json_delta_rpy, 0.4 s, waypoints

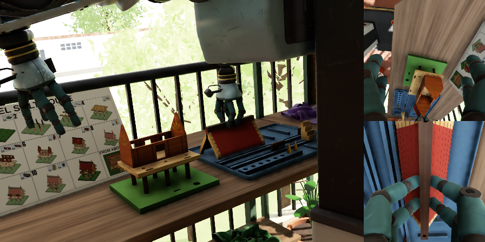R 456 -331 107, 0 0 -100, 98 -19 0, 8, tips 19 -11 130, 19 13 131, -19 12 130, -19 -12 130. L 423 276 258, 2 -21 -98, 100 7 0, 112, tips 19 66 131, 19 -66 131, -19 -66 131, -19 66 131. Base. Camera -298 556 398, 73 -65 -23, -68 -73 -11

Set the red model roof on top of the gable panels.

{"right": {"position": {"x": -1.6, "y": 5.5, "z": 30.3}, "grip": 0.00, "thumb": {"thumb_x": 0.0, "thumb_y": 19.0, "thumb_z": -9.9}, "index": {"index_x": 0.0, "index_y": -27.9, "index_z": -16.3}, "middle": {"middle_x": 0.0, "middle_y": -27.7, "middle_z": -16.1}, "ring": {"ring_x": 0.0, "ring_y": 27.5, "ring_z": -16.0}}, "left": {"position": {"x": -0.1, "y": 0.1, "z": 0.0}, "rotation": {"roll": 0.0, "pitch": -0.1, "yaw": 0.0}, "grip": 0.99, "index": {"index_x": 0.0, "index_y": -0.3, "index_z": 0.0}, "middle": {"middle_x": 0.0, "middle_y": -0.3, "middle_z": 0.1}, "ring": {"ring_x": 0.0, "ring_y": 0.7, "ring_z": -0.1}}, "base": {"forward": -0.1, "left": 0.1, "turn_left": 0.0}}
